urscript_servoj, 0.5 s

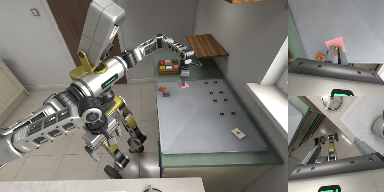R joints 130 65 -106 126 -64 97 -120, 320 -244 242, 0 0 -100, 0 -100 0, 110. L joints 106 83 -102 114 93 -93 53, 360 384 136, 0 0 -100, 38 -92 0, 13. Torso joints 413. Base. Camera 634 -375 753, -47 57 -67, 82 57 -8
servoj([2.2742, 1.1295, -1.8461, 2.1971, -1.1186, 1.6962, -2.0861]) # right
rq_move(0) # right
servoj([1.8503, 1.4542, -1.7729, 1.9973, 1.6307, -1.6228, 0.9315]) # left
rq_move(225) # left
set_torso([0.413])
set_base([0.000, 0.000, 0.0000])

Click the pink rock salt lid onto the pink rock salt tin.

servoj([2.2755, 1.1284, -1.8455, 2.1968, -1.1181, 1.6976, -2.0854]) # right
servoj([1.9588, 1.9197, -1.7511, 2.0018, 1.5283, -1.7980, 0.3547]) # left
rq_move(255) # left
set_base([0.000, 0.000, -0.0001])
